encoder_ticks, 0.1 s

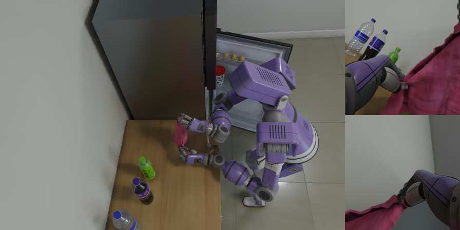R joints 72 -1 -74 107 -63 -92 25, 507 77 1207, 86 -50 -11, 37 45 81, 0, tips 15 39 125, 21 51 126, 9 53 127, -13 47 122. L joints 14 24 -23 112 113 25 -29, 517 128 972, 77 -60 -19, -63 -69 -37, 0, tips 15 -38 125, 22 -51 126, 4 -49 125, -12 -47 122. Torso joints 475. Camera 285 829 2410, 18 -53 -83, -98 -15 -12
2862,2031,1200,3260,1336,1005,2332,0,15,39,125,21,51,126,9,53,127,-13,47,122,2209,2325,1790,3327,3333,2332,1714,0,15,-38,125,22,-51,126,4,-49,125,-12,-47,122,475

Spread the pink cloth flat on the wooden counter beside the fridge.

2866,2029,1189,3252,1313,983,2293,0,21,84,99,18,24,111,5,39,118,-13,47,122,2216,2255,1773,3309,3323,2346,1710,0,19,-69,109,20,-33,117,5,-44,121,-13,-52,122,475
